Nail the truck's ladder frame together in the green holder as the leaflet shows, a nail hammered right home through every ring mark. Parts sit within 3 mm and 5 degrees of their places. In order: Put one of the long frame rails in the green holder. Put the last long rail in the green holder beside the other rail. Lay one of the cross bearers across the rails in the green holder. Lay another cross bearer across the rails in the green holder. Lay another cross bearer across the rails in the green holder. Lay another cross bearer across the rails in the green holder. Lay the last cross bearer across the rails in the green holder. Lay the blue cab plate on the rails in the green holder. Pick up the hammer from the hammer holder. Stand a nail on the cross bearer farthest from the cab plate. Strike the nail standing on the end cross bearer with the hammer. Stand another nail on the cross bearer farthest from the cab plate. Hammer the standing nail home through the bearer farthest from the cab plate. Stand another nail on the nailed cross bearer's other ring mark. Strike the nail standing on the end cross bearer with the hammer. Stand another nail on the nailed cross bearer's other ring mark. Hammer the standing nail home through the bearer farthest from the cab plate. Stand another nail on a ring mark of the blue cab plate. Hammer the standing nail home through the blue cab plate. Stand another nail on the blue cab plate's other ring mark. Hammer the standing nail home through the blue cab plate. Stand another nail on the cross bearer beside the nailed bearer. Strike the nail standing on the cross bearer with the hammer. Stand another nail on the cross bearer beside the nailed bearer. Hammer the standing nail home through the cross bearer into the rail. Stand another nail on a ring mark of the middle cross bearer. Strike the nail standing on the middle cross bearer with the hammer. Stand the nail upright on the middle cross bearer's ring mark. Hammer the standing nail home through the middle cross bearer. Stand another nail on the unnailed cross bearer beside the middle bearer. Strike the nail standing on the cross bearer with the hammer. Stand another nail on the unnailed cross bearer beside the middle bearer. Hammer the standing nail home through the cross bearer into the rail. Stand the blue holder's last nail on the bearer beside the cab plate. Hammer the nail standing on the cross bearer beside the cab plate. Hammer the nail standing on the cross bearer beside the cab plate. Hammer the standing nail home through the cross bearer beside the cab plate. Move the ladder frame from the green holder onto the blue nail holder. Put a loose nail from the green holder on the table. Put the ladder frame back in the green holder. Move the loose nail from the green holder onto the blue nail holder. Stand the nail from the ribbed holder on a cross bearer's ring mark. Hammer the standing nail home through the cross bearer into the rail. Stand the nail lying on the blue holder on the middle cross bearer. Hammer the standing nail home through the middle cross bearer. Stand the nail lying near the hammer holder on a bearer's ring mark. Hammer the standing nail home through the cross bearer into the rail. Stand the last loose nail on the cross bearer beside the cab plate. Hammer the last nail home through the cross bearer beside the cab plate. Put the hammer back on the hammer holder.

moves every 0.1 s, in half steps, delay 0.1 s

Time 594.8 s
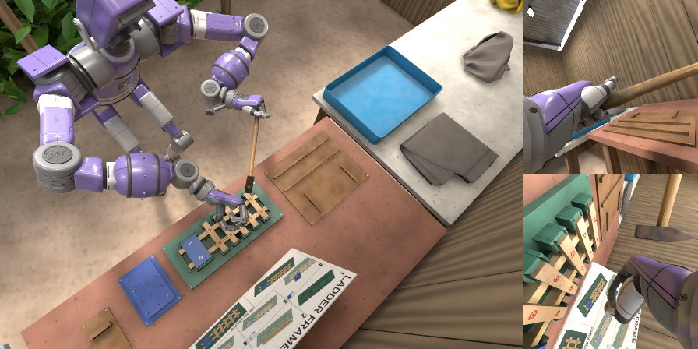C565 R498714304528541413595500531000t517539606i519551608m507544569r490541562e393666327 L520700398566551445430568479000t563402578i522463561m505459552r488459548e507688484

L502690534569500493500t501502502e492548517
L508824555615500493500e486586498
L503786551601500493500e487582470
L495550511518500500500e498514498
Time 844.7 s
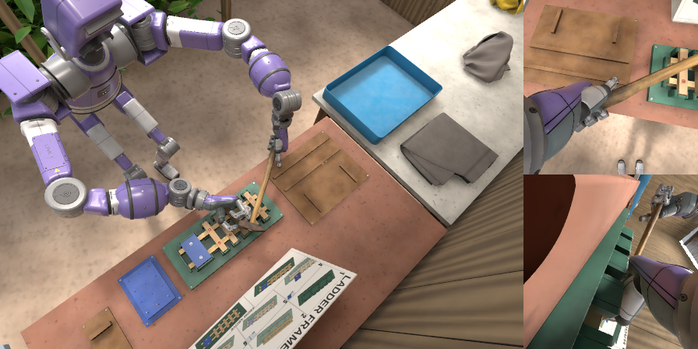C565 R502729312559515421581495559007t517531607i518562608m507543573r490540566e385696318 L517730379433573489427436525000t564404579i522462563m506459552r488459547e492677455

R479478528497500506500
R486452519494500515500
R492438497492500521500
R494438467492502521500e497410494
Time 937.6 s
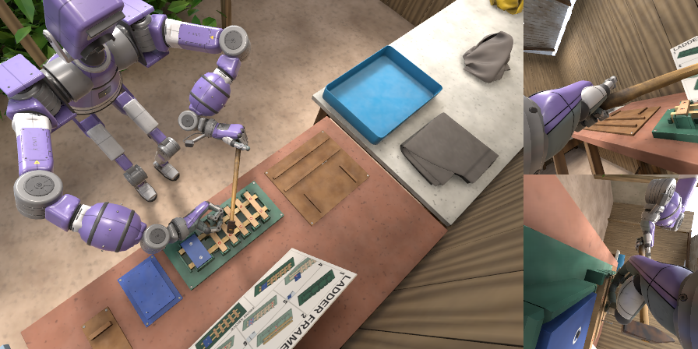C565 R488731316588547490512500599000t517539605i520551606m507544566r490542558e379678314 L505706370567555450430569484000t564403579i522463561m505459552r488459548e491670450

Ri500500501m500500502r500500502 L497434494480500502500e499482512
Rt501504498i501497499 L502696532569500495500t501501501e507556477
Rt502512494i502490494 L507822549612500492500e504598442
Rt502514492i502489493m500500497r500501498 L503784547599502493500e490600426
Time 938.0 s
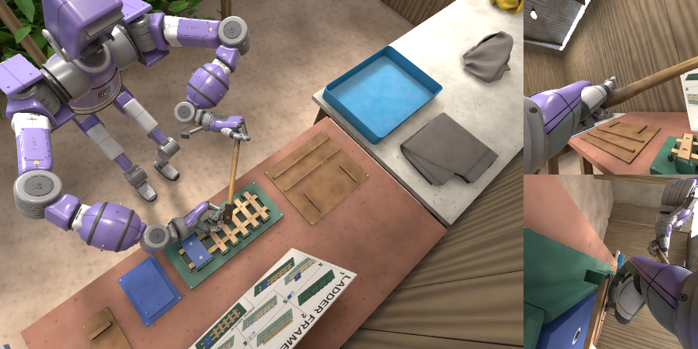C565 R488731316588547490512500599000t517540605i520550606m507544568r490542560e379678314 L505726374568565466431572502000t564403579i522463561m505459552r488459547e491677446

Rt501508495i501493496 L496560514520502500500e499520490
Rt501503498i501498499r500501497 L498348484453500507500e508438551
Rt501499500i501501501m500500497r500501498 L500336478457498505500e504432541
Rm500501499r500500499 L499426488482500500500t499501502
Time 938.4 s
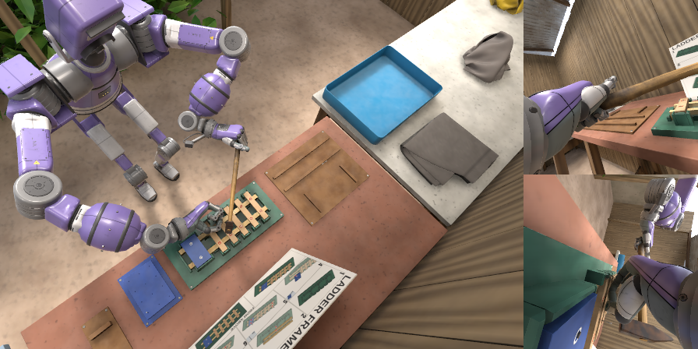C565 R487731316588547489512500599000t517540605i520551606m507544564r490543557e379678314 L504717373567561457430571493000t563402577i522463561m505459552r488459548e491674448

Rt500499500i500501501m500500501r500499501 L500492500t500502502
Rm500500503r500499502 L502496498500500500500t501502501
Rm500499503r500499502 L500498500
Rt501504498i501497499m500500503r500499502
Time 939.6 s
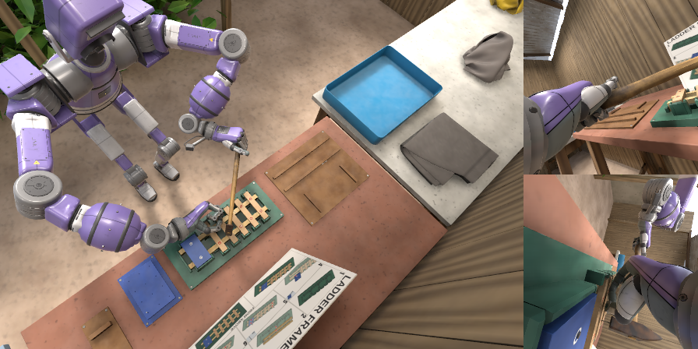C565 R487731316588547489512500599000t517539605i520551606m507544563r490543556e379678313 L505739376569567473433573511000t558396570i523461562m506460554r488463551e490682442

Ri500501501m500500503r500499503 L496332477447500508500e506436551
Rt501507496i501495497m500499504r500499504e502502500 L500196448407500508500e501390561
Rt503514491i503489493r500499502 L496204449403500505500t499501502e492406537
Rt503515490i503487491m500501498r500501498 L497434494480500502500t500500501e499478512
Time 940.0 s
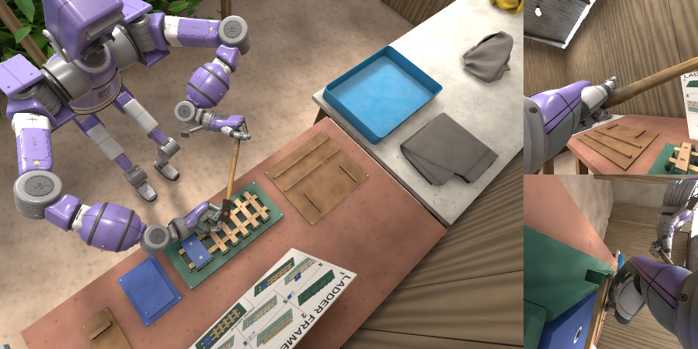C565 R487731316588547490512500599000t517540604i520551605m507544566r490542559e379678314 L504691368566547441429564472000t563403578i522463562m505459552r488459547e490666452

Rt502510494i502491495m500500497 L502692532569500495500t501501501e505554474
Rt501505497i502495498m500500497 L508826551614500492500e503602440
Rt501501500i501500501m500500497r500501498 L503784547600502491500e490604426
Rt500498501i500502502r500501498 L497552512518502498500e499520490
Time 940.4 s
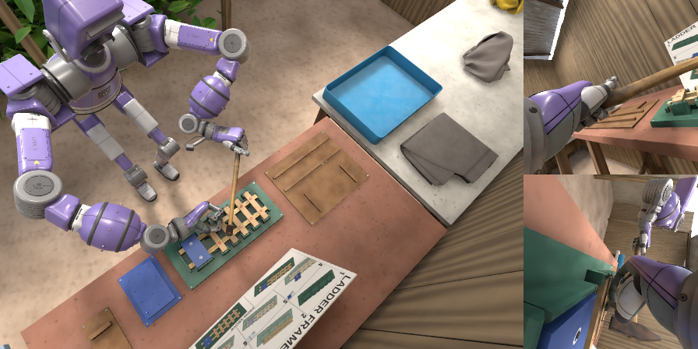C565 R488730316588547490512500599000t517540604i522550605m507544563r490543556e379678314 L505739376569567473433573511000t557396570i523461562m506460554r488463551e490682442

Rm500500501r500500501 L496332477447500508500t507509510e508434553
Rm499500504r500498503 L500194448405500508500e503390563
Rm499500505r500498504 L495200451399500505500t499501502e493408542
Rt501507496i501495498m500500504 L499438494478500502500t500501501e500480514
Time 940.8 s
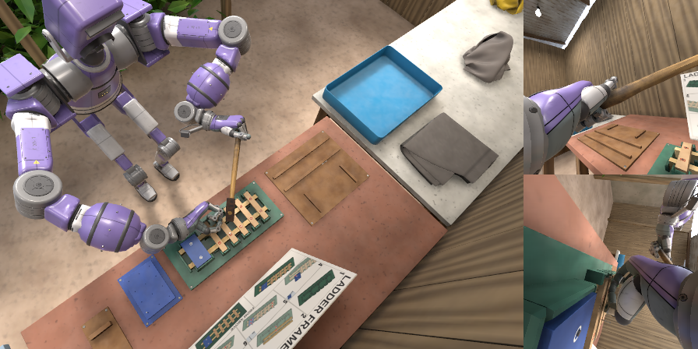C565 R487730315588547490512500599000t517538605i520551606m506544565r490542558e379678314 L504691368566547441429565472000t563403578i522463562m505459552r488459547e490666451

Rt502514491i502489492m500500501 L505694531567500495500t501501501e505556474
Rt503517488i503486489m500500499r500501499 L506830551615502493500e501602438
Rt502512493i501491494m500500497r500501497 L503794549604502491500e490606426
Rt502507496i501494497 L498560514520500498500e499522488
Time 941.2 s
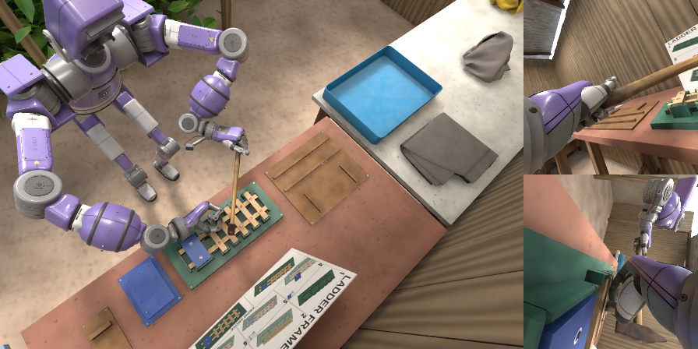C565 R487731316588547490512500599000t516540604i520550605m506544566r490542558e379678314 L505739376569567474433573511000t558396570i523461563m506460554r488463550e490682441

Rt501502499i501499500m500500497r500501498 L496330477445500508500e507432549
Rt501497501i501503502m500500497r500501498 L497198449405500508500e503392563
Rm500501499r500500499 L496206449401502505500t498501502e495412546
Rm500500502r500499502 L499444494480502502500t499501501e499484512
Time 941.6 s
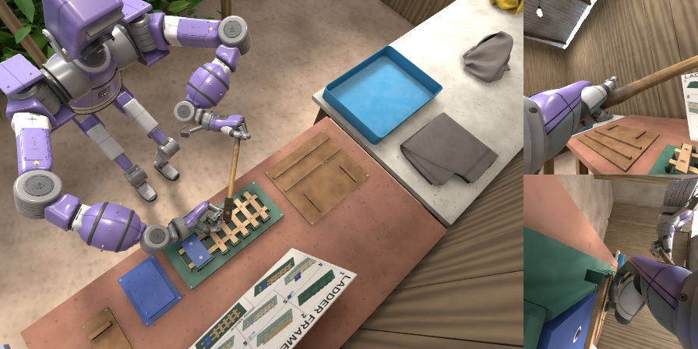C565 R487730315588547489512500599000t517538604i521551606m506545562r490543555e379678314 L504691368566547441429565472000t563403578i522463562m505459552r488459547e490666451

Rt500503499i500499500m500500504r500498504 L504698533567500495500t501502501e507556477
Rt502511494i502492495m500499504 L506826551614500492500e503602440
Rt503518489i503487490m500500501r500500501 L503792549604502491500e488604422
Rt503515491i504488492m500501497r500501498 L497554512518500498500e499518488
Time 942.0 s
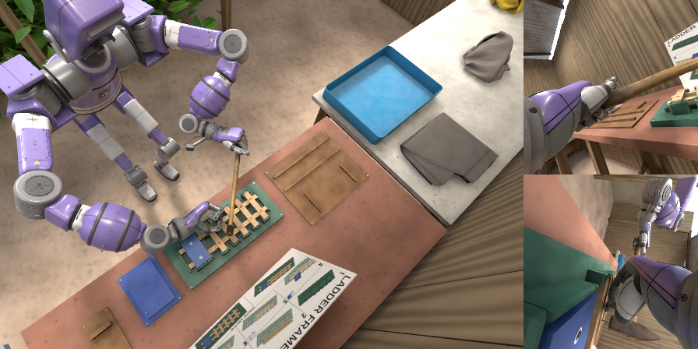C565 R487731316588547489512500599000t517540604i520551605m506544566r490542559e379678314 L505740376569567473433573511000t556395570i523461562m506460554r488463551e490682441

Rt502510494i503492495m500500497 L496330477447500508500e508432553
Rt501505497i502496498m500500497r500501498 L499200450407500508500e503392563
Rt500500499i501500501m500501497r500501498 L496206449401500505500t499500502e495408544
Rt500498501i501502502m500501498r500501498 L498448496482500502500t500500501e501484512
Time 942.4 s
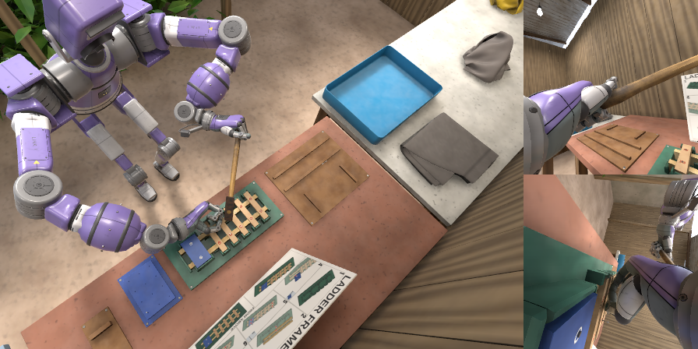C565 R488730316588546490512500599000t518540604i521550605m506545562r490543556e379678314 L504691368566547441429564472000t563403578i522463562m505459552r488459547e490666451

Ri499503502m500500502r500500501 L504694533567502495500t501501502e505554476
Rm500499504r500499503 L506826551614502492500e499602436
Rt500503498i500499500m500499505r500498504 L503786547602502491500e488608424
Rt502510494i502493496 L499554512518500498500e498520486
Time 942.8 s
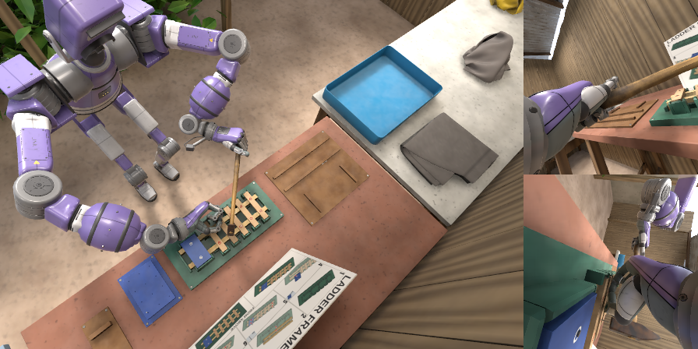C565 R487730315588547489512500599000t517538605i520551605m506544565r490542558e379678314 L505741376569568474433573512000t558396570i523461563m506460554r488463551e490683441

Rt503517489i503487491m500500501r500499500 L496326477445500508500e508432553
Rt503514491i504489492m500500497r500501497e502502500 L497196449405500508500e505390567
Rt502509495i503493496 L495202451399502505500t498500501e493408544
Rt501505498i502496499 L499442494480502502500t499500500e499482512
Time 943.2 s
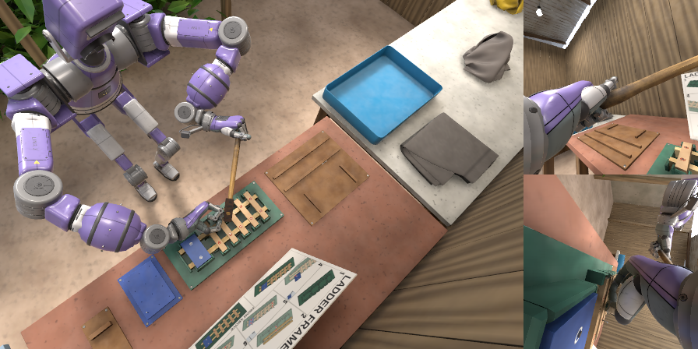C565 R487731316588547490512500599000t517540604i520551605m507544564r490542557e379678314 L504692368566546441429565472000t563403579i522463562m505459552r488459547e490666451

Rt501500500i501501501m500501497r500501498 L504696533569500495500t501501501e505556474
Rt500498501i501503502m500501498 L506822551614500492500e501602438
Ri499503502m500500501r500500501 L503782547599502493500e490602428
Rm500499504r500499503 L497554512518500500500e499522490
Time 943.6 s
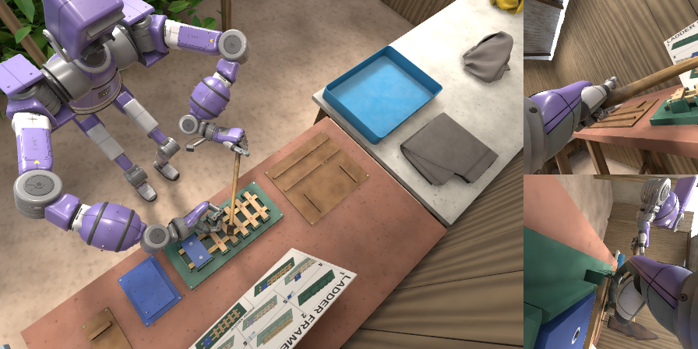C565 R487730315588547489512500599000t517538605i521551605m507545562r490543555e379678314 L505741376569568474433573511000t557395570i523461563m506460554r488463551e490683441

Rt500503498i500499500m500499505r500498504 L496350481453500507500e507440545
Rt501510494i501493496r500499503 L499336476453502503500e505430543
Rt503516489i503487491m500500501r500500501 L497422488478502500500t500501501
Rt502514491i503489492m500500497r500501498 Lt502503502
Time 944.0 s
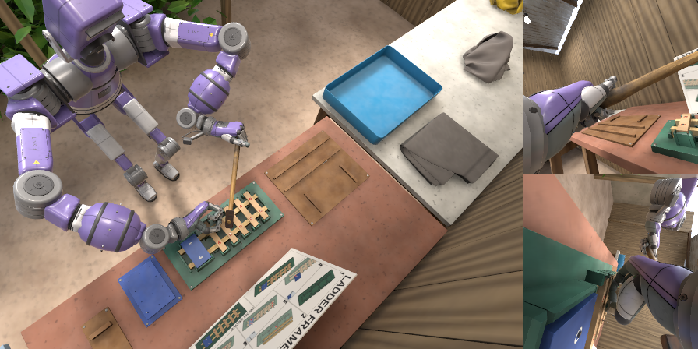C565 R487731316588547490512500599000t517540603i520551605m507544567r490542559e379678314 L504718373567561458430572493000t563403579i522463562m505459552r488459547e491674448

Rt502509495i503493496 L502498498500500500500
Rt501504498i502497499r500501497
Rt500499500i501501501m500500497r500501498
R500504498t500497501i500503502m500501498r500501498 L500476496488500501500
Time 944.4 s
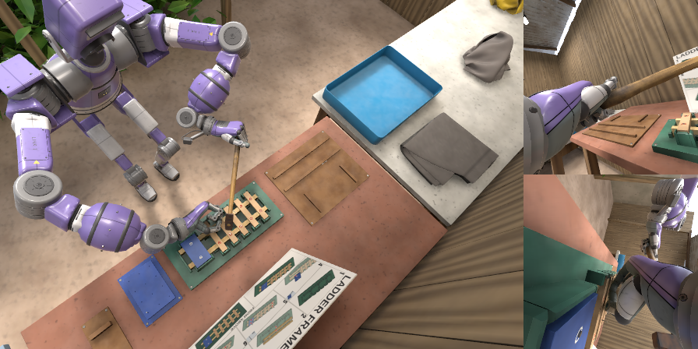C565 R488730316588547490512500599000t517540604i521551605m507544563r490543556e379678314 L504718373567562459431572495000t563403578i522463562m505459552r488459547e491674448

R492492495m500501501r500500501 L499360474445500504500
R485472492m500500504r500499503 L498280460417502507500
R464452484500504500500t501507497i501494497m500499505r500498504 L498448496478502502500e499476508
R448452474500510500500t502515492i503486492m500499503r500499502 L502698536567500497500e501536472
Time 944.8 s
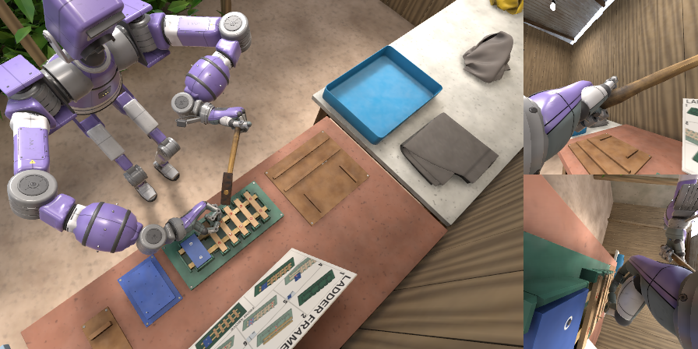C565 R484725314587547489513500599000t517538604i520552606m507544566r490542558e374674313 L504693368566548442429566474000t563402576i522462561m505459552r488459548e490668452

R458464463498522498500t500497502i499503502m500499509r500498508 L504828551614500492500e499590434
R480480464498530498500t500499503i499503503 L501794546603502493500e488606422
R496486467498534498500 L497552512516500500500e498520486
R501492468500534500500i500501501 L496326479445500508500t507509511e508430553
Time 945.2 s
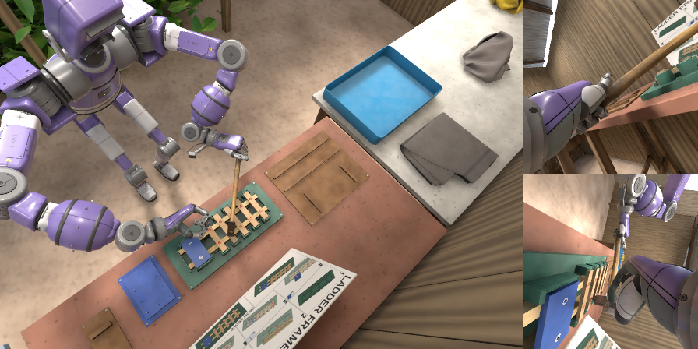C565 R478719306584546471533501594000t517539606i520553608m507543574r490540566e364669311 L504740377568567470431572508000t559396570i523461563m506460553r488463549e490683443

R504492466500536500500t500503500 L499198450407500508500e505390565
R502492466498536498500t501505496i501495496m500500499r500500499 L495202451403500505500t499501502e495406546
R501492468498534498500t502512491i503488491m500500497r500500497 L496444498484500500500e499482510
R505494468498534498500t503517488i504483487 L502692532569500495500t501501501e505556474
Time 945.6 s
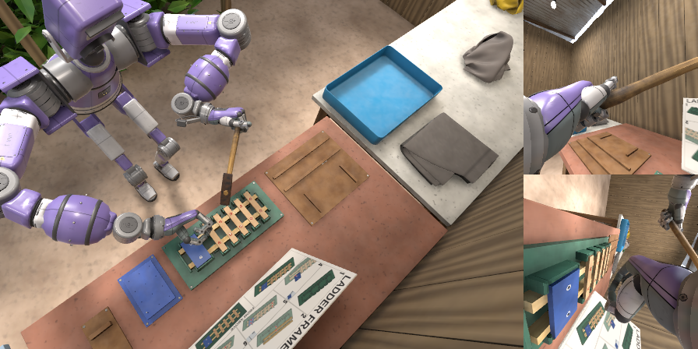C565 R478717297574545449556501583000t518541605i520552607m507543573r490540565e362668311 L504693368566547441429566474000t562401576i522462561m505459552r488459548e490667452

R510496467498534498500t502512492i503488492m500500497r500500497 L506826551614500492500e499604434
R506496466498536498500t501507496i501493496m500500497r500500497 L503790549604502491500e487606420
R503490468498536498500t501502499i501497499m500500497 L497552512520502498500e497520488
R503492468498536500500t500497501i500502501m500500497r500500497 L496326479447500508500e506430551
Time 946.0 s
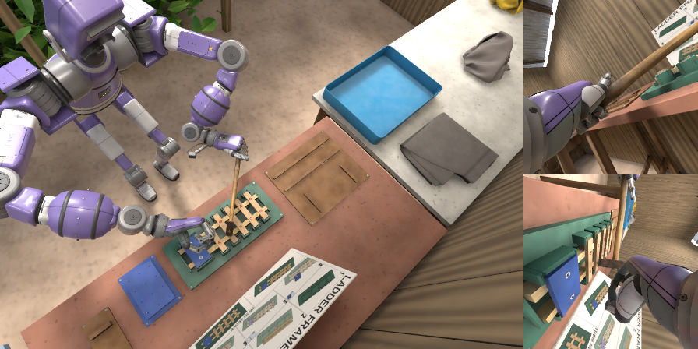C565 R479716289558543431576500565000t518541604i522551606m507543569r490540561e363668311 L504740376568567470432573509000t559396570i523461562m506460554r488463550e490683442

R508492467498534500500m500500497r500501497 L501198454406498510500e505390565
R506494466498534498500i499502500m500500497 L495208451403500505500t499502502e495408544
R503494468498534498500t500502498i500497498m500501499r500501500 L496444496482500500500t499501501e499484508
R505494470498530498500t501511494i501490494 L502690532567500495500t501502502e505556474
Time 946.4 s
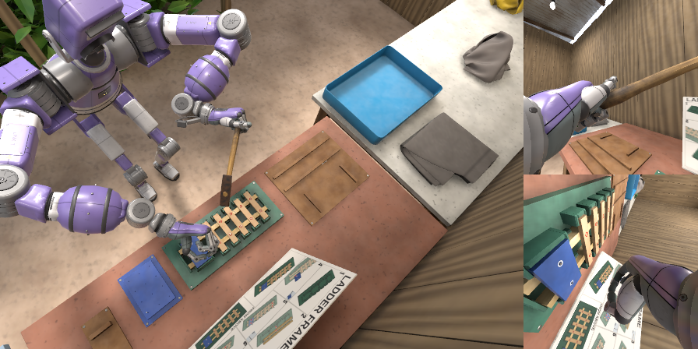C565 R479714282539542418590500543000t518539605i520553607m507544566r490541558e369668312 L504694368566548442430566474000t561401576i522462561m505459552r488459548e490667451

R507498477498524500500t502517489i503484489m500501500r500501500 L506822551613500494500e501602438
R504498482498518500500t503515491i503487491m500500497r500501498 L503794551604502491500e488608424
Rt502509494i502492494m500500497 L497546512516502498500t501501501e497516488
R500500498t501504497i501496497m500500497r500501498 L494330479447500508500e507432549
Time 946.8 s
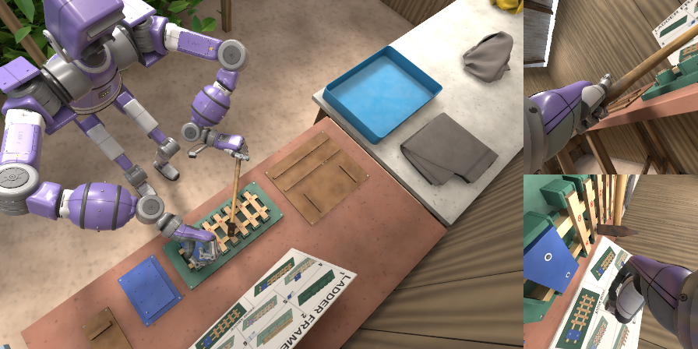C565 R480714278528541413595500531000t517541604i519551606m507544564r490542557e373668313 L505740377568567470432573509000t558396571i523461563m506460553r488463549e490683442

R502500500500500500500t501499500i501500500m500500497r500501498 L497194449407500508500e505388565
Rt500497501i500503501m500501498r500501498 L495208451405500506500t499501502e493408542
R498500500m500500501r500500501 L496438496480500502500t500501501e499482510
Rm500500504r500499503 L502688532565500495500t500501501e505556474
